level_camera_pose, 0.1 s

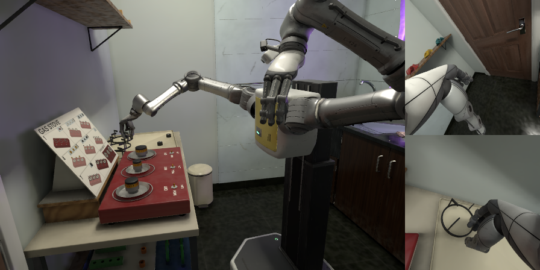R -456 408 1406, 1 100 -1, -93 1 37, 23, tips 15 31 134, 26 70 136, 7 70 136, -11 44 71. L 170 128 590, 0 100 0, 53 0 85, 104, tips 9 10 133, 25 -112 135, 6 -113 135, -11 -113 131. Base. Camera 535, -1 28 96, 100 4 0
R386602602501600499407501537023t500500500i500500500m500500500r500500500 L543532398500600500553500585104t500500500i500500500m500500500r500500500 B500500500

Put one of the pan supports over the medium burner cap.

R377604609500600500413500550024
